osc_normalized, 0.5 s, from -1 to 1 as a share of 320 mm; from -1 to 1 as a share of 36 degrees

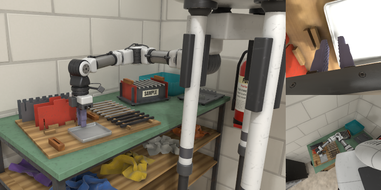R 422 451 38, 0 -1 -100, -98 -21 0, 18. Base. Camera -523 687 413, 85 -46 -26, -47 -88 2

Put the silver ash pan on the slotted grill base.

[-0.001, 0.000, -0.021, 0.007, 0.002, 0.000, 0.68, 0.000, 0.000, 0.000]
